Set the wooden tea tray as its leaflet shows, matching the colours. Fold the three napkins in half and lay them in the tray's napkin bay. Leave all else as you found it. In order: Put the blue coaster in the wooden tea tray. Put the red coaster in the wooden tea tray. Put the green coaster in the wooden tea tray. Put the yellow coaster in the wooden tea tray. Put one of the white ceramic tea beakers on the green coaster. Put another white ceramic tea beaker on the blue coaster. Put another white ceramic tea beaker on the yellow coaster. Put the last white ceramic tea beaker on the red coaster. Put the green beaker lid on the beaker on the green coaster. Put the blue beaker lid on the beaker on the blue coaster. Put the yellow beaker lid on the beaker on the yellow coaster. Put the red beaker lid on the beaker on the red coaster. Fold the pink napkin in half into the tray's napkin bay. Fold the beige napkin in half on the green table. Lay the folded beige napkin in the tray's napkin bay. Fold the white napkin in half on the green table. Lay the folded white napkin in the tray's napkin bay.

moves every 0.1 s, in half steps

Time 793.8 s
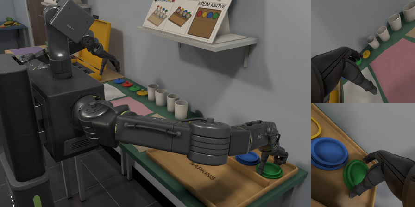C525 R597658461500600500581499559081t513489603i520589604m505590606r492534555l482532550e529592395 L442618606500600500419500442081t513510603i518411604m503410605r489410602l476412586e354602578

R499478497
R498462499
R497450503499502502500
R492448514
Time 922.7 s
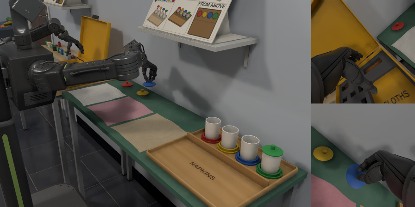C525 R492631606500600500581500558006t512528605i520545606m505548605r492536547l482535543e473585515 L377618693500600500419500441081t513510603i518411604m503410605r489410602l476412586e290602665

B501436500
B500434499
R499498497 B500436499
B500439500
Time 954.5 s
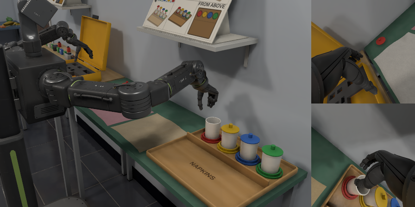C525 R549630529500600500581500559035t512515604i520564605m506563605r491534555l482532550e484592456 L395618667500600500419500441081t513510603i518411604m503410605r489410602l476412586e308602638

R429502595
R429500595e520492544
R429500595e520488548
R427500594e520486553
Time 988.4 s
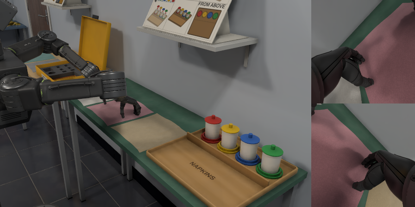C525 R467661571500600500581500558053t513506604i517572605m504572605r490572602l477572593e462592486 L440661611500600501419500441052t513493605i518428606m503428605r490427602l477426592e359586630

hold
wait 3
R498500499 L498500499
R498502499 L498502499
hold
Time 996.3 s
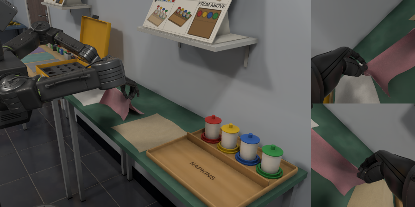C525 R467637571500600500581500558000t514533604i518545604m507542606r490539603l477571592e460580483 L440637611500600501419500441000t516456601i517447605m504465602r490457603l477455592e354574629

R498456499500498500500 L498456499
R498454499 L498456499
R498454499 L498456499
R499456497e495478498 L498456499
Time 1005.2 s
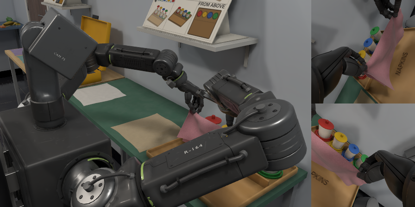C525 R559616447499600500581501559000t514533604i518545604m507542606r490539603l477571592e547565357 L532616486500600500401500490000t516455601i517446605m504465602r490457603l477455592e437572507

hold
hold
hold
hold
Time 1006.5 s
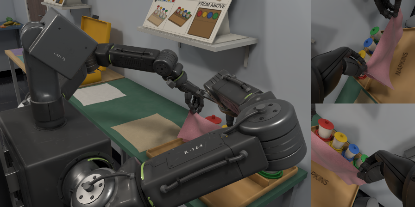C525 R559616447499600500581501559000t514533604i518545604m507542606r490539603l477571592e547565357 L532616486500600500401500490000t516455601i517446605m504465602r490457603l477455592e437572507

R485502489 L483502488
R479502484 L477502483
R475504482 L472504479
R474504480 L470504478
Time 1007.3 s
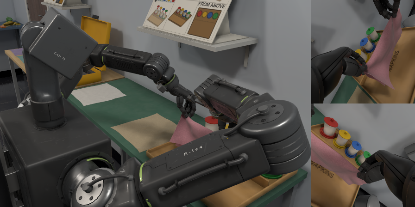C525 R552618441500600500581500559000t514533604i518545604m507542606r490539603l477571592e546564353 L524618480500600500401500490000t516455601i517446605m504465602r490457603l477455592e432572508

R471504481500500500500e491482491 L469504477
R472504479e491484490 L470504480
R474504480 L470504480
R474504480 L470504478
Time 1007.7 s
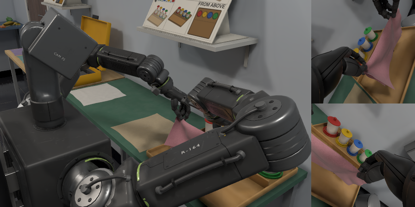C525 R548618439500600500581500559000t514533604i518545604m507542606r490539603l477571592e545561351 L520618477500600500401500490000t516455601i517446605m504465602r490457603l477455592e429572509

R474506480 L470504478
R473506482 L472506479
R477508483 L472508479
R480512487 L477512483
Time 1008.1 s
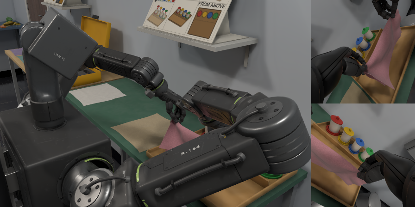C525 R544620436500600500581500559000t514533604i518545604m507542606r490539603l477571592e545561349 L515620474500600500401500490000t516455601i517446605m504465602r490457603l477455592e426572509

R485518489 L480516485e493500501
R491524491 L487522490
R493526495 L490526493
R497526497 L495528496
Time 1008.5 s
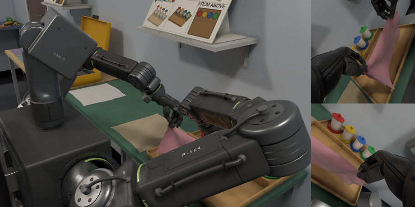C525 R543623435500600500581500559000t514533604i518545604m507542606r490539603l477571592e545562349 L513623472500600500401500490000t516455601i517446605m504465602r490457603l477455592e425572509

R496524498 L497528497
R498518499
hold
L498504499
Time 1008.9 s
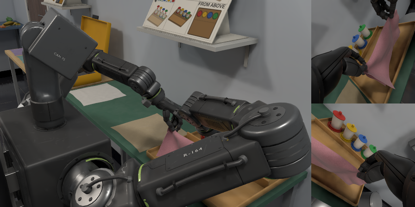C525 R543626435500600500581500559000t514533604i518545604m507542606r490539603l477571592e546564350 L513626472500600500401500490000t516455601i517446605m504465602r490457603l477455592e426574510

hold
L498500499
hold
hold
R499504497 L498504499
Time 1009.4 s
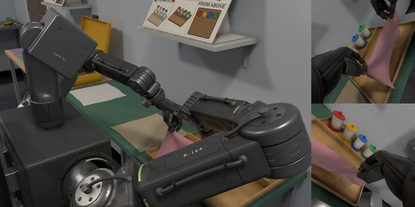C525 R543627435500600500581500559000t514533604i518545604m507542606r490539603l477571592e546564350 L513627472500600500401500490000t516455601i517446605m504465602r490457603l477455592e426574510

R498510499 L500510500
R500514500 L499514502
R500516500501500498500 L499516502
R502516501 L499516502
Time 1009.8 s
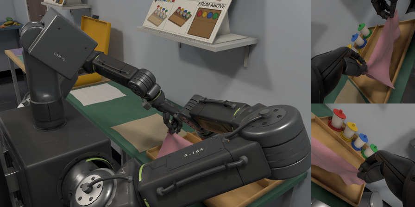C525 R543629435500600500581500559000t514533604i518545604m507542606r490539603l477571592e547565350 L513629473500600500401500490000t516455601i517446605m504465602r490457603l477455592e426575510

R500518500 L499518502
R500518500e502504510 L499518502
R500518500 L499518502
R500518500 L499518502
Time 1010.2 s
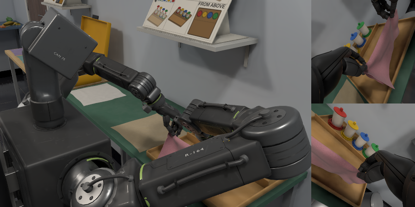C525 R543632435500600500581500559000t514533604i518545604m507542606r490539603l477571592e547566352 L513632473500600500401500490000t516455601i517446605m504465602r490457603l477455592e426577511

R502518501 L499518502
R502518501 L499518502
R502516501 L501516503
hold
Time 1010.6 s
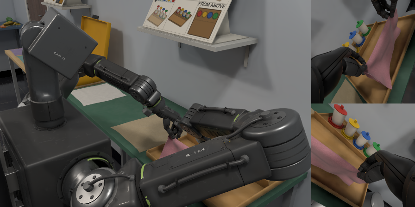C525 R544635435500600500581500559000t514533604i518545604m507542606r490539603l477571592e548567353 L514635474500600500401500490000t516455601i517446605m504465602r490457603l477455592e427578511

R499506497
hold
hold
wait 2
R504502502 L502504501
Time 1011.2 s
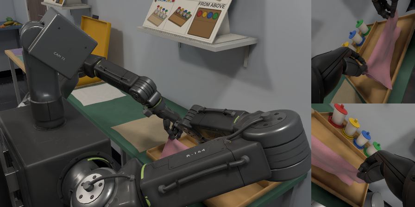C525 R544636435500600500581500559000t514533604i518545604m507542606r490539603l477571592e548568353 L514635474500600500401500490000t516455601i517446605m504465602r490457603l477455592e427579511

R507508505 L507508505
R510512507 L510514507
R511514509 L511514509
R513514510 L511514509
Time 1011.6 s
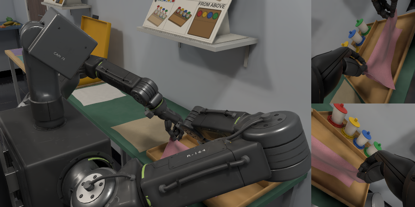C525 R545637436500600500581500559000t514533604i518545604m507542606r490539603l477571592e549569354 L515637475500600500401500490000t516455601i517446605m504465602r490457603l477455592e428580511

R514514508 L511514509
R514514508 L511516509
R512514508 L511516509e512504499
R511516509 L514514508e512502499
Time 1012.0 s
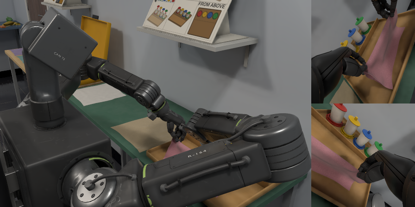C525 R548640438500600500581500559000t514533604i518545604m507542606r490539603l477571592e549570355 L517640477500600500401500490000t516455601i517446605m504465602r490457603l477455592e429581511

R511516509 L514514508e512502499
R513514510 L514514508
R514514508 L511514509
R514514508 L511516509
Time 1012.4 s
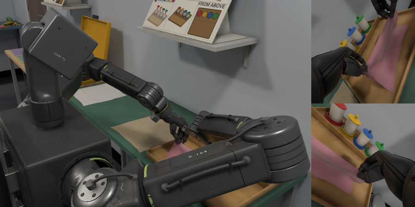C525 R550642440500600500581500559000t514533604i518545604m507542606r490539603l477571592e550572357 L520642478500600500401500490000t516455601i517446605m504465602r490457603l477455592e431581511

R512514508 L511516509
R514514508e500504515 L512516508
R511514509e500504515 L512514508
R513514510 L514514508
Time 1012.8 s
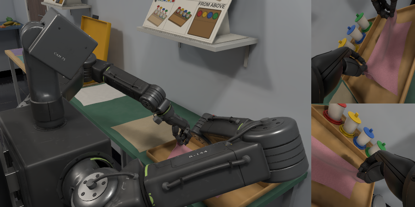C525 R552645441500600500581500559000t514533604i518545604m507542606r490539603l477571592e550573358 L522645480500600500401500490000t516455601i517446605m504465602r490457603l477455592e433583511

R512514508 L511514509
R512514508 L511516509
R512514508 L511514509
hold
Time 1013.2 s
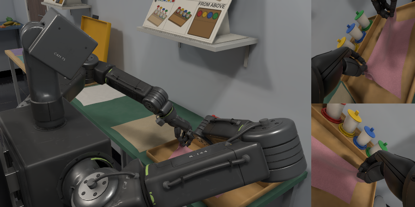C525 R554647443500600500581500559000t514533604i518545604m507542606r490539603l477571592e550575360 L524648481500600500401500490000t516455601i517446605m504465602r490457603l477455592e434584511

L504504502
hold
hold
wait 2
R504502502 L504502502
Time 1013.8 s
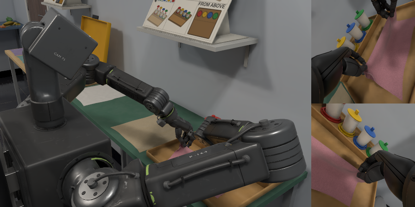C525 R555648443500600500581500559000t514533604i518545604m507542606r490539603l477571592e550575360 L525648482500600500401500490000t516455601i517446605m504465602r490457603l477455592e435585511

R508504506 L508504506
R512508508 L511506509
R513508510 L513506510
R514508508500502500500 L513506510
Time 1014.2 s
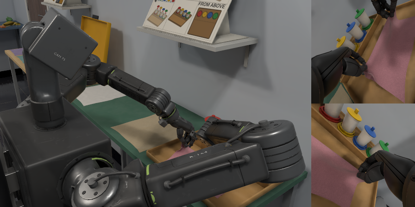C525 R556649444500600500581500559000t514533604i518545604m507542606r490539603l477571592e550576361 L526649483500600500401500490000t516455601i517446605m504465602r490457603l477455592e436585510

R514508508 L513506510
R514508508 L513508510
R516508509 L514508508498500499500
R514508508 L514508508
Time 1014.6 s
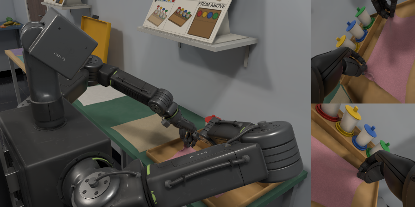C525 R559651446500600500581500558000t514533604i518545604m507542606r490539603l477571592e551577363 L529651485500600500401500490000t516455601i517446605m504465602r490457603l477455592e438586510

R514508508500500500500 L513508510
R513508510 L513506510
R513506510 L513506510
hold
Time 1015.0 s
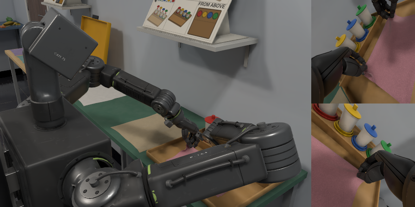C525 R561652448500600500581500558000t514533604i518545604m507542606r490539603l477571592e551579364 L531652487500600499401500490000t516455601i517446605m504465602r490457603l477455592e439587510

R505502502
hold
hold
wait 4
R498502499 L498504499
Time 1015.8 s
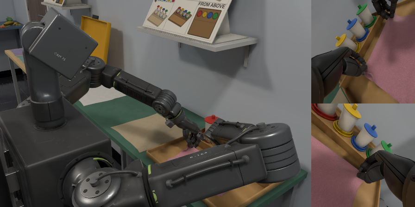C525 R562653449500600500581500558000t514533604i518545604m507542606r490539603l477571592e551579365 L532652487500600499401500490000t516455601i517446605m504465602r490457603l477455592e440587510

R500508500 L500508500
R500512500 L500512500502500501500e508498497
R502514501 L501514498
R502512501 L501514498
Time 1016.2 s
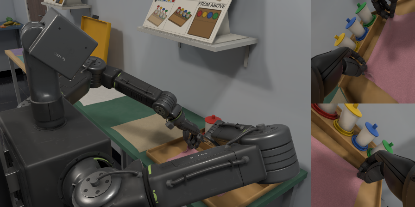C525 R562654449500600500581500558000t514533604i518545604m507542606r490539603l477571592e551580365 L532654487500600500401500490000t516455601i517446605m504465602r490457603l477455592e441588509

R502512501 L499512497
R502512501500498500500e499502506 L498512499
R502512501 L498512499
hold
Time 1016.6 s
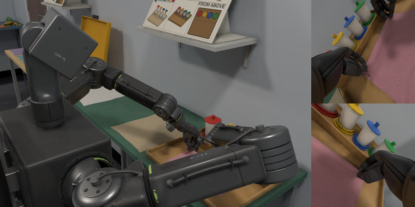C525 R563656449500600500581500559000t514533604i518545604m507542606r490539603l477571592e551581366 L532656487500600500401500490000t516455601i517446605m504465602r490457603l477455592e441588509

L498506499
R498502499
hold
hold
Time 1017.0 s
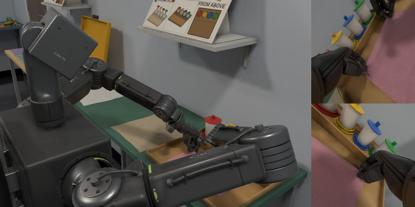C525 R563657450500600500581500559000t514533604i518545604m507542606r490539603l477571592e551581367 L532657487500600500401500490000t516455601i517446605m504465602r490457603l477455592e441589509

hold
Rt501523489i499490496m497492496r500502500l500499500 Lt500486492i500512496m500499500r500499500l500499500
Rt500509496i499500499m497503499r500507500l500496500 Lt498502500i500504499m500489503r500492500l500495500
Rt498491500i499511501m497515500r499519500l500494500 Lt497520503i500496500m499478503r500485500l499487500
Rt499484501i499515501m499518499r499520500l499496500 Lt497527504i500493501m500476504r500483500l499486500
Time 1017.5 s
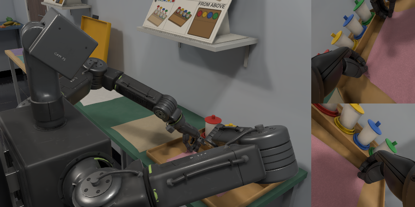C525 R563657449500600500581500559006t514532603i518551605m504550606r489550603l477566592e551581367 L532657487500600500401500490003t515463602i517445605m503451604r489447603l476447592e441589509

Rt499481502i500515501m500516500r500515500l500496500 Lt496529503i500492500m500480501r500489500l500488500
Rt499489501i500507500l500498500 Lt499515501i500495500m500491500l501492499
Rm500503500r501503500l500498500 Lt500505500i500499500m500498500
Lt500499500
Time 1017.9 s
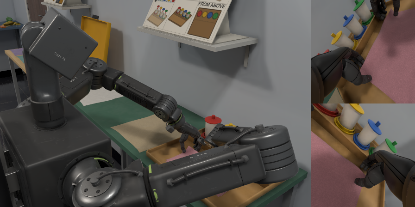C525 R563657449500600500581500559032t512517604i518561605m503562605r490562603l477563592e551581367 L532657487500600500401500490032t513483604i517439605m503439605r489439603l477437591e441589509

Ll500499500
Rt500501500
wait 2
R499496497 L499490497
R499490497 L499480497
R499486497 L499472497
R499482497 L498468499
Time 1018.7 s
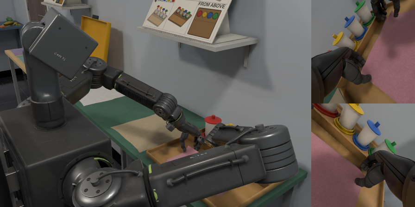C525 R563656449500600500581500559031t512518604i518561605m503562605r490562603l476563592e551581366 L532655487500600500401500490031t513482604i517439605m503439605r489439603l477437592e441588509

R498480499 L498466499
R498478499 L498468499
R498478499 L499470497500496500500
R499478497 L497472497500492500500
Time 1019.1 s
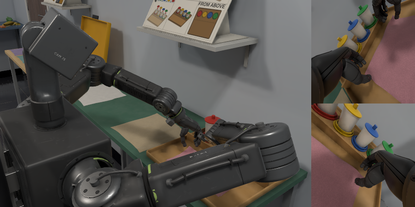C525 R563653449500600500581500559031t512518604i518561605m503562605r490562603l476563592e551579366 L532651487500600500401500490031t513482604i517439605m503439605r489439603l477437592e440586509

R499478497 L497474497500484500500
R499480497 L497476497500480500500
R497480497 L495476496500476500500
R495478496 L495476496500474500500
